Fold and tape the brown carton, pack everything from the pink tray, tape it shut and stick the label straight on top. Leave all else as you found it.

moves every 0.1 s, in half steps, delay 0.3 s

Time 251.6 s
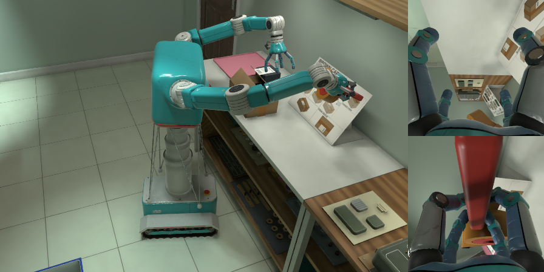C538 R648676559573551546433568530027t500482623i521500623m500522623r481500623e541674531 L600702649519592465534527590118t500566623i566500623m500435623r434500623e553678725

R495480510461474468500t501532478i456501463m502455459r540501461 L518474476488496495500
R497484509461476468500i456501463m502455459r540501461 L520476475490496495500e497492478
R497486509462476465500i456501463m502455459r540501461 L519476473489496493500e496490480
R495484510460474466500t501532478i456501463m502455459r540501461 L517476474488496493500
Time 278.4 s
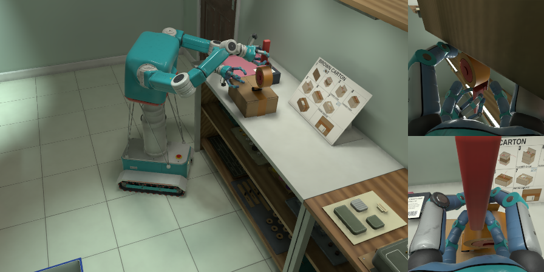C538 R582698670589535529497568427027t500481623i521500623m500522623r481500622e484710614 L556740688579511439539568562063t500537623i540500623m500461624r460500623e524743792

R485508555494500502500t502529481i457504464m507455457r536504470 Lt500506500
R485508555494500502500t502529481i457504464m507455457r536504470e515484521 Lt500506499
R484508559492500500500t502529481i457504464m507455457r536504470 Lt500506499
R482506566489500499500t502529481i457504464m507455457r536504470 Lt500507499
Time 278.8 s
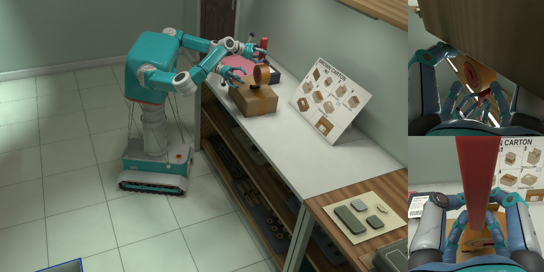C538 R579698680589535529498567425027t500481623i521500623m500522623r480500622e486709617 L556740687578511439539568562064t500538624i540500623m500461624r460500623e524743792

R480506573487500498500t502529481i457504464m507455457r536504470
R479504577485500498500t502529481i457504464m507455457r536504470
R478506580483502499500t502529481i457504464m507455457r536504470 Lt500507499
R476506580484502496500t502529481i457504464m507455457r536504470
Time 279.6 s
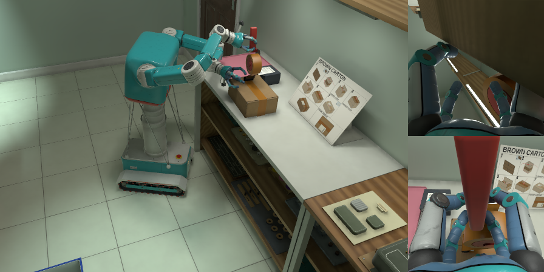C538 R569697712591535522501552414027t500481623i521500623m500522623r480500622e496700634 L556740687578511439539568562065t500539623i540500623m500461624r460500623e524743791

R481514568477500494500t502529481i457504464m507455457r536504470e513474565
R482518566473502494500t502529481i457504464m507455457r536504470
R482522564473502494500t502529480i457504463m507455456r536504470 Lt500506499
R482526564473500494500t502529480i457504463m507455456r536504470
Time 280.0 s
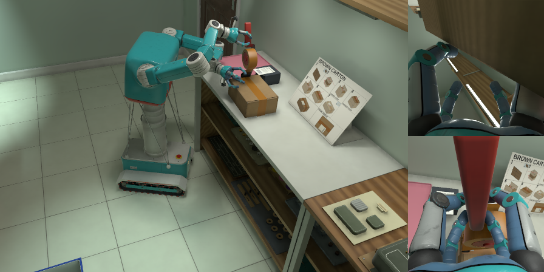C538 R564698728593533517503538408027t500481623i521500623m500522623r480500622e500695647 L556740687578511439539568562067t500541623i540500623m500461624r460500623e524743791

R482532564473500494500t502529480i457504463m507455456r536504470
R482528560470502492500t502529481i457504463m507455456r536504470 Lt500506499
R481526556470500490500t502529481i457504463m507455456r536504470
R483514549472500490500t502529481i457504463m507455456r536504470
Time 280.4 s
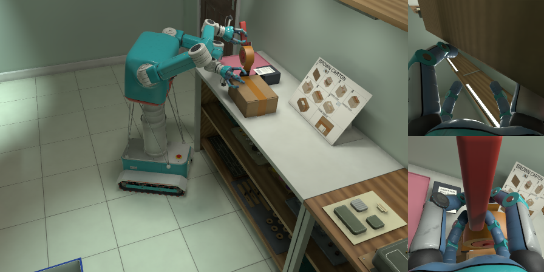C538 R559704742595531510504518402027t500481623i521500623m500521623r480500622e502692662 L556740687578511439539568562066t500540623i540500623m500461624r460500623e524743791

R490496535472500492500t502529481i457504463m507455456r536504470
R491494526479500494500t502529481i457504463m507455456r536504470
R492506523t502529481i457504463m507455456r536504470
R495516518496500499500t502529481i457504463m507455456r536504470
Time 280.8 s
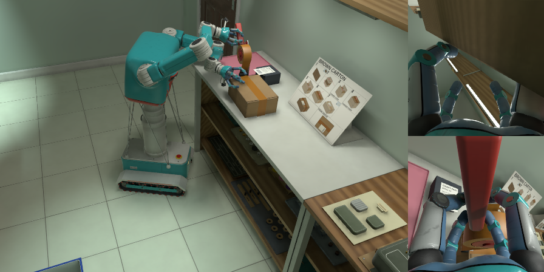C538 R557707750596526504505500400027t500481623i521500623m500521623r480500622e501690676 L556740687578511439539568562065t500539623i540500623m500461624r460500623e524743791

R498520507t502529481i457504463m507455456r536504470
R501516496495500497500t502529481i457504463m507455456r536504470
R504508486491500497500t502529481i457504463m507455456r536504470
R504504486491500497500t502529481i457504463m507455456r536504470 Lt500507500
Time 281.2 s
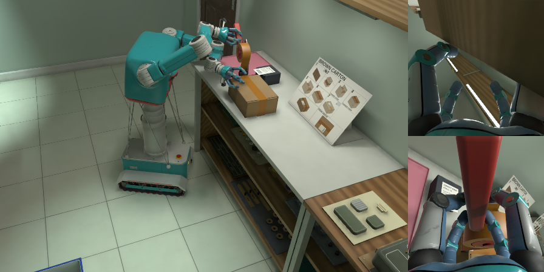C538 R555711754597525503504495400027t500481623i521500623m500521623r480500622e501691680 L556740687578511439539568562066t500540623i540500623m500461624r460500623e524743791

R502502491491500497500t502529481i457504463m507455456r536504470
Rt502529481i457504463m506454453r537504470
Rt502529481i457504463m506454451r537504470
Rt502529481i457504463m506455453r537504470
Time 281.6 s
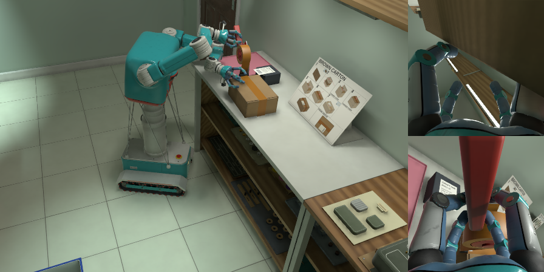C538 R556712752597523503505491401026t500482623i521500623m500521623r479500622e502691679 L556740687578511439539568562067t500541623i540500623m500461624r460500623e524743791

R503498495t502529481i457504463m506456456r537504470
Rt502529481i457504463m506456456r537504470 Lt500505499
R504500493t502529481i457504463m506455454r537504470
R504506486t502529481i457504463m506455454r537504470
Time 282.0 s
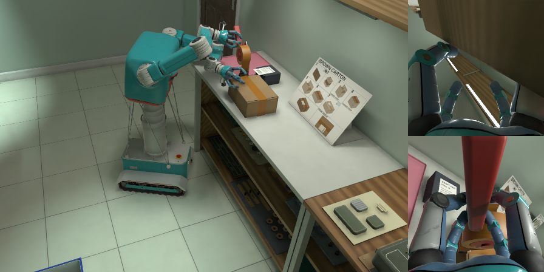C538 R556712752597524503505492400026t500482623i521500623m500521623r479500622e502691678 L556740687578511439539568562067t500541623i540500623m500461624r460500623e524743791

R504512486t502529482i457504463m506455454r537504470
R505516488491502498500t502528482i457504463m506455453r537504470
R504518493t502528481i457504462m506455453r538504469
R504520493t502528481i456504462m506455453r538504470
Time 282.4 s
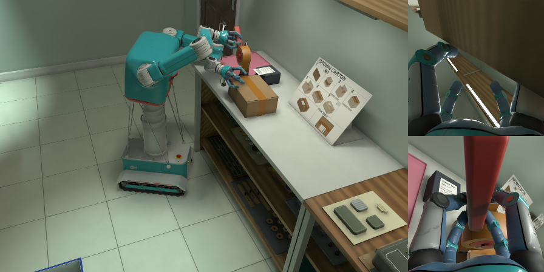C538 R556714751597524503505493400025t500482623i521500623m500520623r479500622e502692677 L556740687578511439539568562066t500540623i540500623m500461624r460500623e524743791

R504520493t502528481i457504462m506455455r538504470
R504522493t502528482i457504463m506455455r538504470 Lt500505500
R504522493t502528482i457504463m506455455r538504470
R504520493t502528481i456504462m506455454r538504470
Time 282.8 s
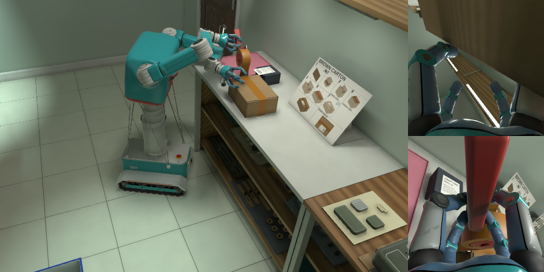C538 R556718751597524503505493400025t500482623i521500623m500520623r479500622e503694677 L556740687578511439539568562066t500540623i540500623m500461624r460500623e524743791

R504514493t502528481i456504462m506455454r538504470
Rt502528482i456504462m506455455r538504470
Rt502528482i456504462m506455455r538504470 Lt500506499
Rt502528482i456504462m506455455r538504470
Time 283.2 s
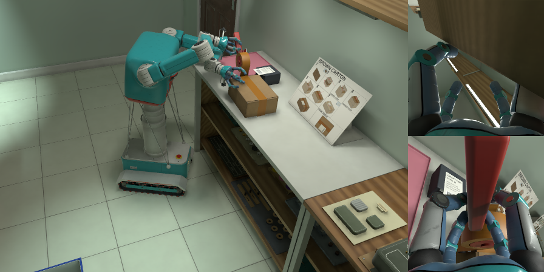C538 R556722751597524503505493400025t500482623i521500623m500520623r479500622e504696678 L556740687578511439539568562066t500540623i540500623m500461624r460500623e524743791

Rt502528481i456504462m506455454r538504470
Rt502528481i456504462m506455454r538504470
Rt502528482i456504462m506455455r538504470
R501494502495502497500t502528482i456504462m506455455r538504470
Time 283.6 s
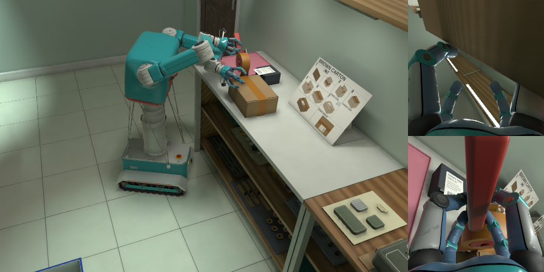C538 R556723751597524503505493400025t500482623i521500623m500520623r479500622e504696678 L556740687578511439539568562065t500539623i540500623m500461624r460500623e524743791

R496488516504502501500t502528482i456504462m506455455r538504470
R492476523509500503500t502529481i457503462m507456458r538504470 Lt500507499
R492464521511498503500t502529481i457503462m507456458r538504470
R497452505514500504500t502529481i457503462m507456458r538504470
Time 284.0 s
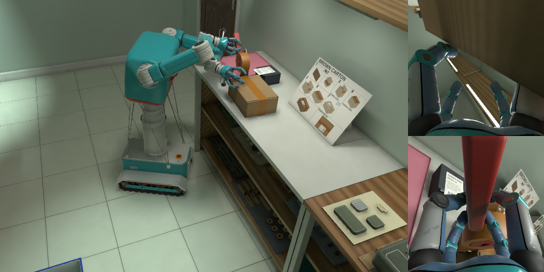C538 R555721753597526503504497400026t500481623i521500623m500520623r479500622e504696679 L556740687578511439539568562065t500539623i540500623m500461624r460500623e524743791

R504444486519500507500t502529481i457503462m507456458r538504470
R507440475523500508500t502529481i457503462m507456458r538504470
R508440472525500507500t502529481i457503462m507456458r538504470
R511438467523500508500t502529481i457503462m507456458r538504470
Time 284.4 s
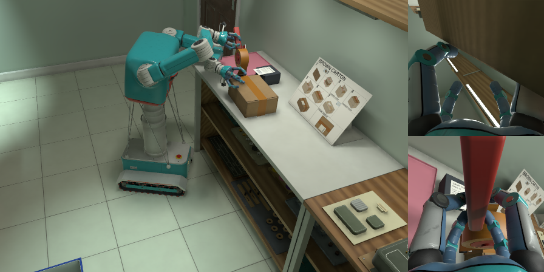C538 R555711753595529508504512401026t500481623i521500623m500520623r479500622e503694677 L556740687578511439539568562065t500539623i540500623m500461624r460500623e524743791

R514434456521500506500t502529481i457503462m507456458r538504470 Lt500507500
R516432449521500506500t502529481i457503462m507456459r538504470 L501512502
R516430449521500506500t502529481i457503462m507456459r538504470 L501498502
R517432447519498507500t502529481i457503462m507456459r538504470 L494478500
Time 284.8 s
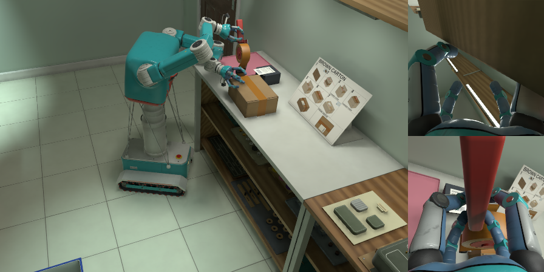C538 R558698745594533513503530405026t500481623i521500623m500520623r479500622e502691668 L556740687578511439539568562066t500540623i540500623m500461624r460500623e524743791

R516438443516498506500t502529481i457503462m507456459r538504470 L485454498
R516440437516500504500t502529481i457503462m507456459r538504470 L467440495t500498500
R516442437516500504500t502529481i457503462m507456459r538504470 L449446497498500499500t500495501
R518452436516500506500t502529481i457503462m507456459r538504470 L456464499t500494501
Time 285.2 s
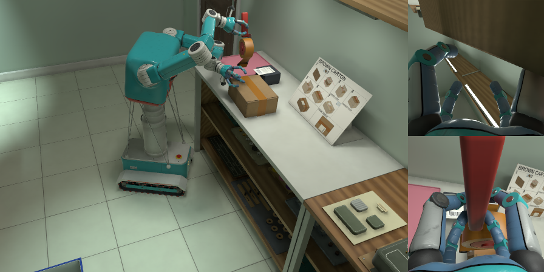C538 R562686734592535519502543410026t500481623i521500623m500520623r479500622e500690657 L555736687578511439538570561072t500546623i540500623m500461624r460500623e524741790

R518466434514500504500t502529481i457503462m507456459r538504470 L479482500t500496500e500484494
R519474432511500503500t502529481i457503462m507457459r538504470 Le500494500
R519476432511500503500t502529481i457503462m507457459r538504470
R513480452509500503500t502529481i457503462m507457459r538504470
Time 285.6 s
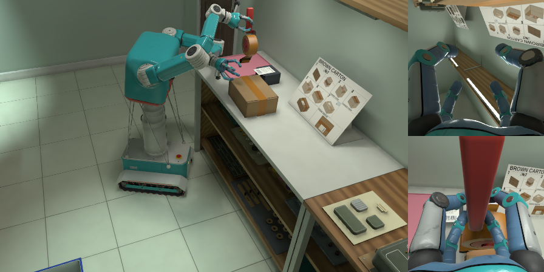C538 R566676720590536523500554416026t500481623i521500623m500520623r479500622e497691647 L548728687578510439538570560066t500540624i540500623m500461624r460500623e524737788

R504490480t502529481i457503462m507457459r538504470
Rt502530481i457503462m507457459r538504470
Rt502530481i457503462m507457459r538504470
Rt502530481i457503462m507457459r538504470
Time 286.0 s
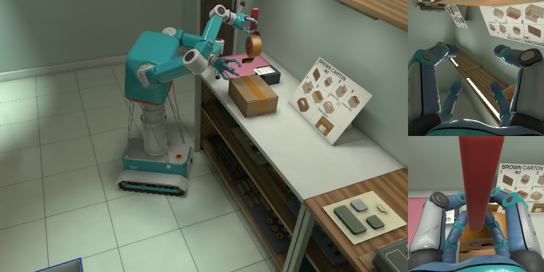C538 R570673710589537526498559420026t500481623i521500623m500520623r479500622e496692641 L548728687578510439538570560066t500540623i540500623m500461624r460500623e524737788

Rt502530480i457503461m507457459r538504469
Rt502530480i457503461m507457459r538504469
R496496501t502530480i457503461m507457459r538503469
Rt502530480i457503461m507457459r538503469
Rt502530480i457503461m507457459r538503469
Rt502530480i457503461m507457459r538503469
Rt502530480i457503461m507457459r538503469
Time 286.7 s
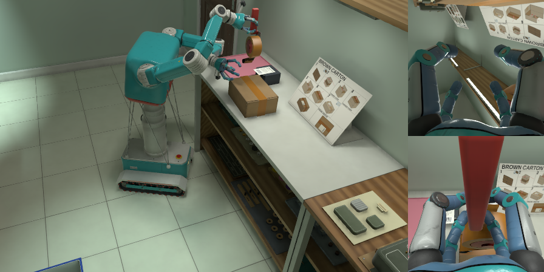C538 R570673710589537525498559419026t500481623i520500623m500520623r479500622e496692641 L548728687578510439538570560066t500540623i540500623m500461624r460500623e524737788

Rt502530480i457503461m507457459r538503469 L496494501
R496486501t502530480i457503461m507457459r538503469e496490499 L496486499e496510495
R494470502499500498500t502530480i457503461m507457459r538503469e496478501 L496472499e489516491
R492454500t502530480i457503461m507457459r538503469e494466502 L496460501e484508490
R492446500t502530480i457503461m507457459r538503469e495460506 L496448501e483496491
R496440501500500500500t502530480i457503461m507457459r538503469e495454510 L498444501e482488489
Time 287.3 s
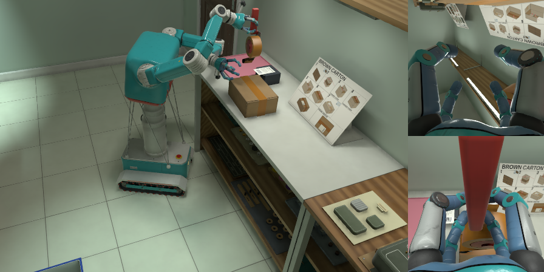C538 R570672710589537525499559419026t500481623i520500623m500520623r479500622e495690642 L548727686578510439538570560066t500540623i540500623m500461624r460500623e523738787

R498444501t502530480i457503461m507457459r538503469e494454508 L498446501499500498500e484482490
R496456501t502530479i457503461m507457459r538503469e494460502 L496458501e486480496
R498458499t502530479i457503461m507457459r538503469e496462501 L496460499e486478496
R498454501t502530480i457503461m507457460r538503469e495458504 L498456501e486476494
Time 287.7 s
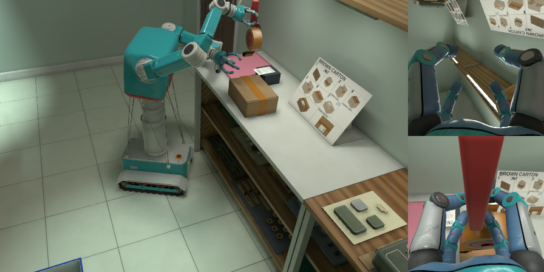C538 R569660710590536526499560420026t500481623i520500623m500520623r479500622e494680643 L547715687578510439538570560066t500540623i540500623m500461624r460500623e519735785

R496452501t502530480i457503461m507457460r538503469e495458504 L498456501e486476494
R498454501t502530480i457503461m507457460r538503469e497458503 L498456501e485476492
R500456500t502530480i457503461m507457460r538503469e497458503 L498456501e485478492
R498460501t502530480i457503461m507457460r538503469e496462501 L498460501500500500500e483482491
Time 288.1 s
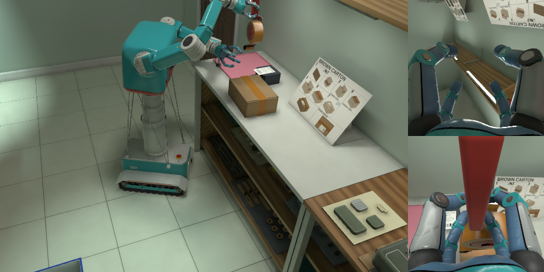C538 R569650710590536526499560420026t500481623i521500623m500520623r479500622e493671644 L547705687578510439538570560066t500540623i540500623m500461624r460500623e516730784

R498468501t502530480i457503461m507457460r538503469e499466496 L498470501e481488493
Rt502530480i457503461m507457460r538503469 Le483504491
Rt502530480i457503461m507457460r538503469
Rt502530480i457503461m507457460r538503469 L500498500
